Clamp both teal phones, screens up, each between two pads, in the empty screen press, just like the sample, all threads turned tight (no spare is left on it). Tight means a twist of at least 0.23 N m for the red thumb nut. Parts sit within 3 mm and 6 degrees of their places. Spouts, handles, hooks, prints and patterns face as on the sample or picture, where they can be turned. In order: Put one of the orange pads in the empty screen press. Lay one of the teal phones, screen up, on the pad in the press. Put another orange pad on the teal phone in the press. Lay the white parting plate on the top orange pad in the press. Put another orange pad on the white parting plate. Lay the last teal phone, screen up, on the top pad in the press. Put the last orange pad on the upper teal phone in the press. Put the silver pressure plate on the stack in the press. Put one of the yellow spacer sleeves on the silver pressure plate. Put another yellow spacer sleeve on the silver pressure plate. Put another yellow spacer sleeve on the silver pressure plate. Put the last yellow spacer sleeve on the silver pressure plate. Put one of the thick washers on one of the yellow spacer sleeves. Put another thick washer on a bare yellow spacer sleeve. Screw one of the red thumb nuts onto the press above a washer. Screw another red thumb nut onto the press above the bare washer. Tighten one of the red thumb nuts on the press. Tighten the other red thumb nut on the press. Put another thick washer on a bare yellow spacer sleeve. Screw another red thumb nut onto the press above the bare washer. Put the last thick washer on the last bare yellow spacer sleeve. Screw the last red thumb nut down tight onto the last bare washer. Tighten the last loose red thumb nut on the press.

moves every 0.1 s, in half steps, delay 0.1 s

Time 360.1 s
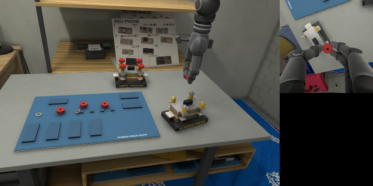C531 R558585429499600500510500599020t500479676i515521678m485522678e659462433

R522502494499490497500
R511500497499496497500
hold
hold
hold
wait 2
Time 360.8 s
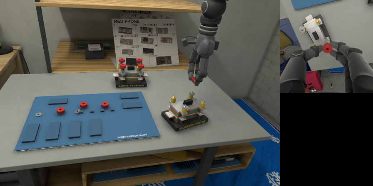C531 R563585428501600500503500600020t500479676i515521678m485522678e664464432

hold
R499508497
R499522497
R499536497
R499540497
R499530497e500518509
R499516497e503510504
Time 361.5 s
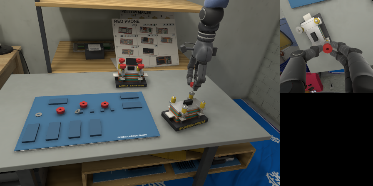C531 R563592428501600500503500600020t500479676i515521678m485522678e662468434

R500506496e506506501
R500502496
hold
hold
hold
hold
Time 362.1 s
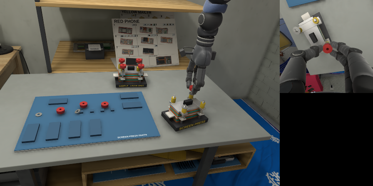C531 R562595428501600500503500600020t500479676i515521678m485522678e662468434

hold
R499500497
R499504497
R499506497
R499506497
R499506497
R499508497
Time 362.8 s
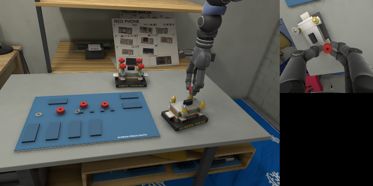C531 R562597428501600500503500600020t500479676i515521678m485522678e661469435

hold
R499496497
hold
R499498497
hold
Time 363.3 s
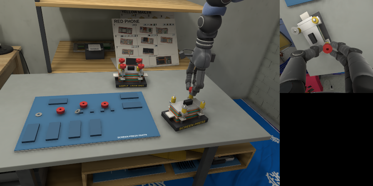C531 R562597428501600500503500600020t500479676i515521678m485522677e661470435

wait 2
R499498497500514500500
R497498496502534501500
R497498498502562501500
R497498498499586502500e503510502
R496498500499598502500
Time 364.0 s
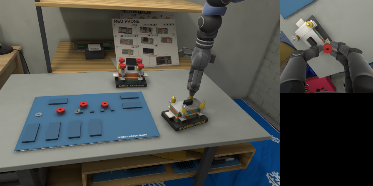C531 R562597428500600500534500594020t500479676i515521678m485522677e662471435

R496498500500600500500
R496498500500600500500e503512504
R496498503500600500500
R496498503502598501500e505512503
R496498503502600501500
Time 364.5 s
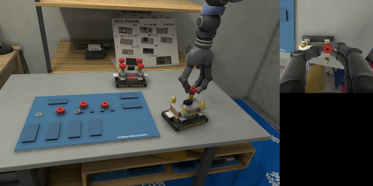C531 R562597429500600500595500531020t500479676i515521678m485522677e662473436

R499498502500598500500e508512502
R499498502499598502500
R501498503500600500500e511512501
R501498503500600500500
R501498503502600501500e506510501
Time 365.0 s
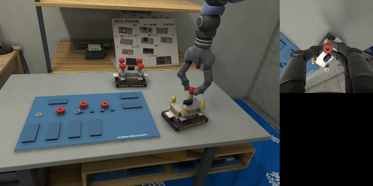C531 R562597430500600500583500445020t500480676i515521678m485522677e663475436

R502498501502600501500
R502498501500600500500e511512501
R503498502500600500500
R503498499502598501500e512510500
R503498499502600501500
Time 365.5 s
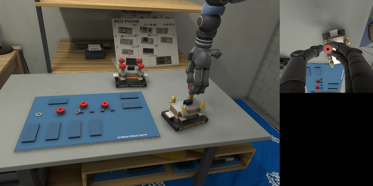C531 R562598430500600500508500400019t500480676i515521678m485523677e664477437

R504498497500600500500e512508500
R504498497500600500500
R504498497500598500500
R502498497500598500500i500489496m500492498e509510500
R502498497502598501500
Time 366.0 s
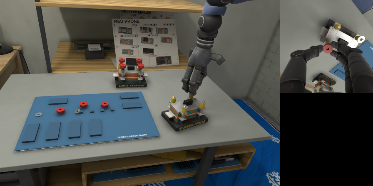C531 R563598430500600500427500432019t500480676i515522678m485522677e665480437

R501498494502600501500e507506499
R501498494500600500500
R500498496500600500500
R500498496500600500500e503512502
R498498495500600500500
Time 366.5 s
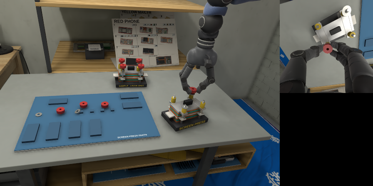C531 R563598429500600500401500515019t500480676i515521678m485522678e666481437

R498498495500600500500e502508501
R498498495500584500500
R497498496500560500500
R499498497500534500500
hold
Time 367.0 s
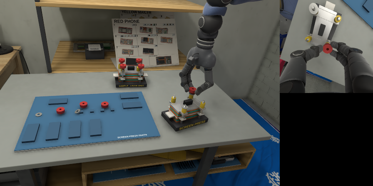C531 R563598429500600500436500577019t500480676i515521678m485522678e666483438

hold
Ri500491497m500493498
Rt500505498i500496498m500497499
Rt500499500i500501500m500501500
R499496497502498501500t500498500i500501500m500502500
R499494497502494501500t500497500i500503500m500503500
R499496497500482500500t500497500i500503500m500504500e505496498
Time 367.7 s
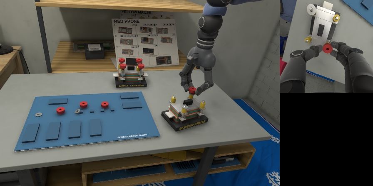C531 R563598429500600500437500578023t500478676i515523678m485523678e666483438

R501496498500466500500t500494500i500505500m500506500
R501496498500440500500m500504500
R501498498501416498500t500496500m500501500e503500499
R501498498501406498500
R500498500500402500500e502496497
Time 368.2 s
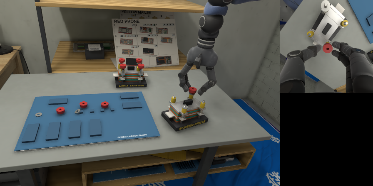C531 R563597429500600500411500546035t500471676i515528678m485529678e666482437

R500496500500402500500
R500496500500404500500
R500496500501404498500e503498499
R498498499501404498500
R498496499501404498500e498494499
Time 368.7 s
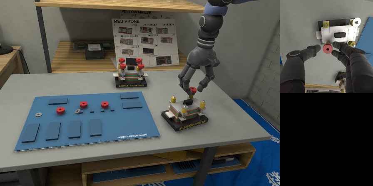C531 R564597430500600500408500461035t500471676i515528678m485528678e666480437

R498498499500402500500
R497496501500402500500e501494498
R497498498500404500500
R495496497500400500500e498494499
R497498498501400498500
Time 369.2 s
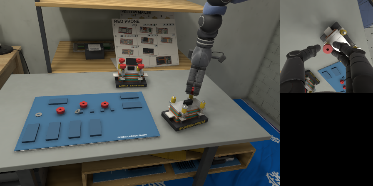C531 R563597430500600500472500404035t500471676i515528678m485528678e665478437

R497496498503400499500e498496499
R497496496502400501500
R497496496500400500500e504494497
R497498496500400500500
R496498495501400498500e500494500
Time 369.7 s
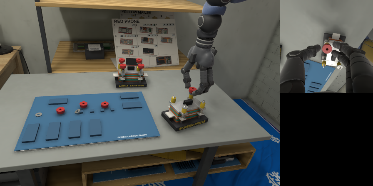C531 R562597430500600500559500419035t500471676i515528678m485528678e664476436

R498498495501398498500
R498496495500398500500e499494497
R498496495500398500500
R498496495500398500500e499494497
R501498494501400498500
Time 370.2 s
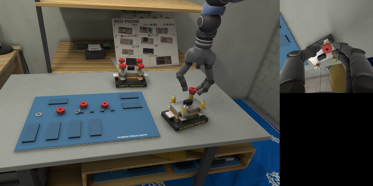C531 R562597430500600500600500498035t500471676i515528678m485528678e663474436

R501498494500400500500e502496497
R501498494500398500500
R501496494500398500500e504496497
R500496496500398500500
R502496497500402500500e502496497
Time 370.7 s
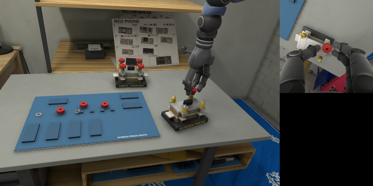C531 R562597429500600500563500578035t500471676i515528678m485528678e662472435

R502498497501422498500
R502496497500448500500
R499498497500474500500
R501498498
hold
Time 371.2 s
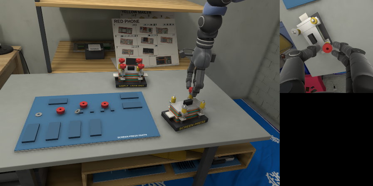C531 R563597428500600500507500600035t500471676i515528678m485528678e662471435

R499496497500500500500
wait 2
Rt500503500i500497500m500498500
Rt500505500i500496500m500496500
R499498497500502500500i500496500
R499498497500504500500t500505500i500496500m500496500
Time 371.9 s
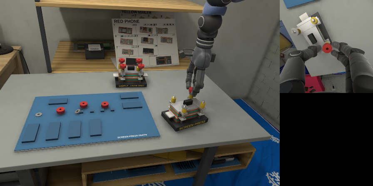C531 R563597429500600500506500600029t500474676i515525678m485526678e662471435

Rt500505500i500496500m500496500
R499496497502506501500t500505500i500496500m500496500
R499496497502516501500t500499500i500496500m500500501
R499496497500532500500t500503499i500498500m500498500
R498498499500558500500t500509497i500495498m500494498e499504502
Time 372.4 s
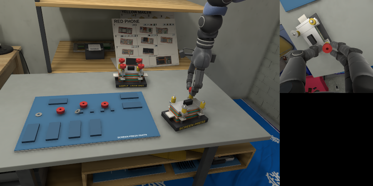C531 R562597429500600500516500599023t500477677i515521678m485523678e663471435

R497498498500582500500t500511496i500494497m500493497
R497496498500594500500i500495498m500495498e503508502
R498496499500598500500t500510496i500494498m500494498
R500496500500598500500t500511496i500492498m500493498e503512502
R500496500500598500500t500513495i500491497m500492497
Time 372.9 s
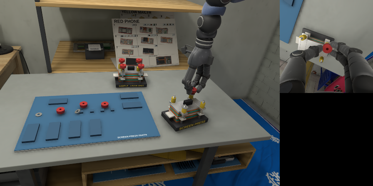C531 R562597429500600500580500560020t500479676i515521678m485521678e662472436

R500496500502598501500t500514495m500491497e506510501
R500496500502598501500
R500496500500600500500e508510502
R502496501500602500500
R502496501500602500500e508510502
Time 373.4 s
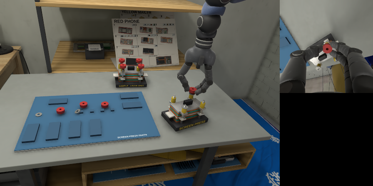C531 R562598430500600500597500474019t500479676i515520677m485521677e663475436

R502496501500600500500
R503496499500600500500e509510500
R503496499500598500500
R504496497500598500500e512510500
R505496498500598500500
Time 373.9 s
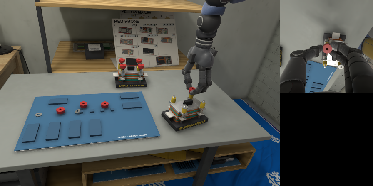C531 R562598430500600500540500408019t500479676i515520677m485521677e664477437

R504496497502598501500e509510500
R504496497500598500500
R505496496500596500500e509510500
R505496496500596500500
R503496495500596500500e507506499
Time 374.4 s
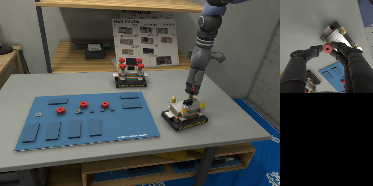C531 R563598430500600500454500411019t500480676i515521678m485521678e665479437

R503496495500598500500
R501496494500598500500
R501496494500596500500e506510501
R501496494500598500500
R499496493500598500500i500489496e502508501
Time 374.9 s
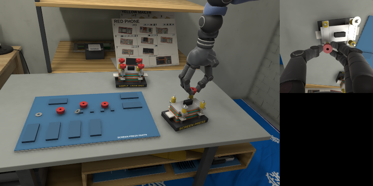C531 R563598429500600500402500479019t500480676i515521678m485522678e666481437

R498496495500596500500
R498496495500596500500e506508501
R498496495500598500500
R498496495500590500500e502506501
R497496496500566500500
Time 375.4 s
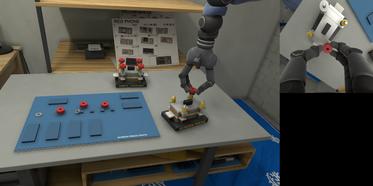C531 R563598429500600500422500562019t500480676i515521677m485521678e666482438

R499496497500542500500
R499496497500520500500
hold
hold
hold
hold
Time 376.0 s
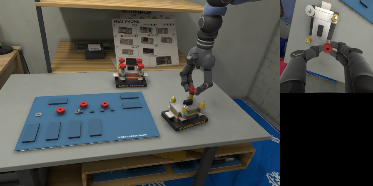C531 R563598429500600500441500580019t500480676i515521677m485521678e666483438

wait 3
R499494497t500508497i500494498m500495498
Rt500501500i500499500m500499500
R499494497502498501500t500499500i500501500m500501500
R499494497502494501500t500498500i500502500m500502500
R501496498500482500500t500497500i500504500m500504500
R501496498500466500500t500494500i500506500m500506500
R501498498501438498500t500494500m500506500e505496498
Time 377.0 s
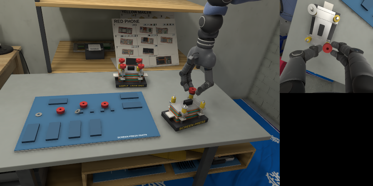C531 R563597429500600500433500575026t500476677i515524678m485525678e666483438

R501498498501416498500i500502500m500502500
R500498500501406498500e505496498
R500498500500404500500
R500496500500402500500e502496497
R500496500500402500500
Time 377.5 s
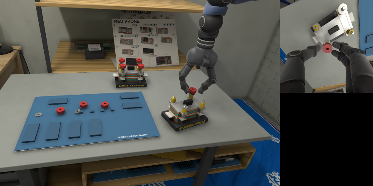C531 R563597429500600500400500507035t500471677i515528678m485528678e666481437

R500496500501402498500
R500498500501404498500e498496499
R498498499501402498500
R498496499500402500500e504496497
R497496498500402500500
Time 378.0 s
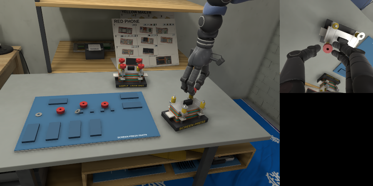C531 R563597430500600500432500427035t500471677i515528678m485528678e665479437

R497496498500402500500e498496499
R497498498501404498500
R497498498501404498500e500494500
R497498498500402500500
R497496498500402500500e501496498
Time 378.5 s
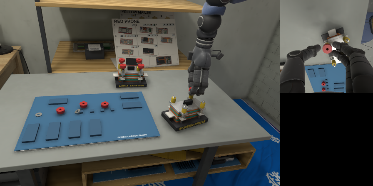C531 R563598430501600500513500401035t500471677i515528678m485528678e664478437

R497496496500402500500
R497496496500404500500e501494498
R498498495500402500500
R498496495502400501500e502494497
R498498495502410501500
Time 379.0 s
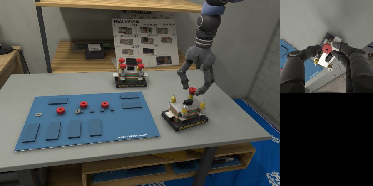C531 R562597430500600500586500448035t500471677i515528678m485528678e663476436

R497496496500434500500
R499496497501460498500
R499496497
hold
hold
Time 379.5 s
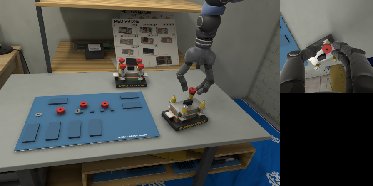C531 R562597430500600500599500489035t500471677i515528678m485528678e663474436

Rt500505500i500495500m500495500
R499498497
R500498496500502500500t500505500i500495500m500495500
Rt500505500i500495500m500495500
R499498497500504500500t500505500i500495500m500495500
R499498497500506500500t500500499i500495500m500499500
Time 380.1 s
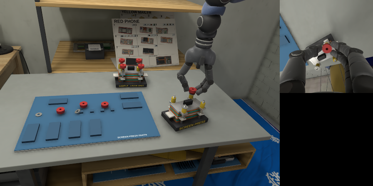C531 R562597429500600500599500488024t500476677i515522678m485523678e663475436

R499498497500516500500t500503498i500499499m500498499
R499498497500532500500t500509497i500495498m500494498e504504500
R500498500500560500500t500512496i500494497m500492497
R500496500500584500500i500493498e511510501
R503496499502596501500t500511496i500492497m500491497
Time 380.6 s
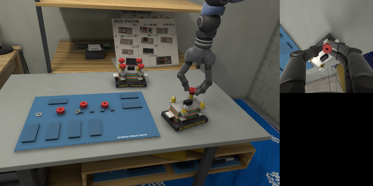C531 R562598430500600500593500463020t500478676i515520678m485521678e663475436

R503496499502598501500t500513496i500491497m500490497e512510500
R503498499500598500500t500514495i500490497m500489497
R503496499500598500500e511510501
R504496497500600500500m500489496
R504498497500600500500e509510500
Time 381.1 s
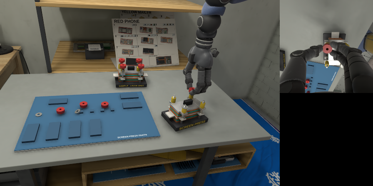C531 R562598430500600500530500405019t500479676i515520678m485521678e664477437

R504498497500598500500
R502496497502598501500e509510500
R503498495502600501500
R503498495500600500500e509508500
R503496495500598500500
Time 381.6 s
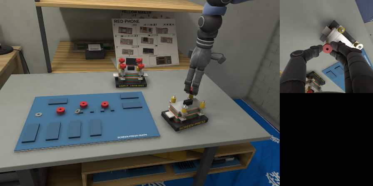C531 R563598430500600500444500417019t500479676i515520678m485521678e665479437

R501496494500598500500e506508501
R501498494500598500500
R501498494500598500500e506508501
R500496496500600500500
R500496496500600500500e504508500
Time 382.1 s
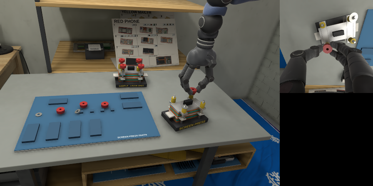C531 R563598429500600500400500492019t500480676i515520678m485521678e666481437

R500498496500598500500
R498498495502598501500e504508500
R498498495502590501500i500489496m500488496
R499496497500566500500
R499498497500542500500
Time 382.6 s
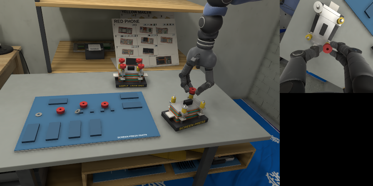C531 R563598429500600500430500572019t500480676i515520678m485521678e666482438

R499498497500520500500
hold
hold
R501496498t500508497i500493498m500493498
R501494498t500501500i500499500m500499500
Rt500499500i500501500m500501500
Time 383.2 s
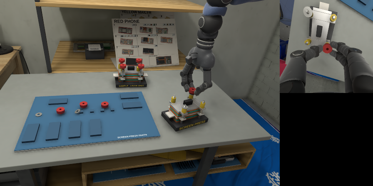C531 R563598429500600500445500584019t500479676i515520678m485521678e666483438

R502492497t500498500i500502500m500502500
R500484496t500497500i500503500m500503500
R497472496t500493500i500506500m500506500e503486495
R484450496t500492500i500508500m500508500e490462492
R465432492500498500500m500505500e472434489
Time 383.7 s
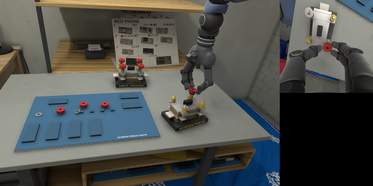C531 R563595429500600500445500584028t500475677i515525678m485525678e666482437

R431442489500490500500i500503500e435432498
R403466485500478500500t500498500e401454509
R388486483501462498500t500499500e386472516
R385494484500450500500e386476512
R388498483500442500500
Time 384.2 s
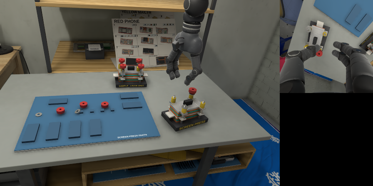C531 R544584426501600500433500574040t500468677i515531679m485530678e646467438

R391496483500436500500
R389496482501432503500e393488500
R385496484501428503500e392484492
R387498485499424502500e392488488
R388498483500422500500e392490484
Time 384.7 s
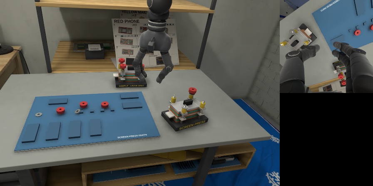C531 R514584423501600500403501524040t500468677i515531679m485530678e615461438

R388498483502420501500e397506488
R388498483501418503500e397506484
R388500483501418503500e397498475
R388500483501418503500e394492464
R389508482502418501500
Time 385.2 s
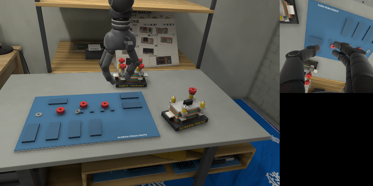C531 R485585419501600500412500453040t500468677i515531679m485530678e586459432

R391516483502420501500
R392530484502422501500e393514458
R398542486502426501500e395518455
R404554488501430503500e401528456
R411562487501432503500
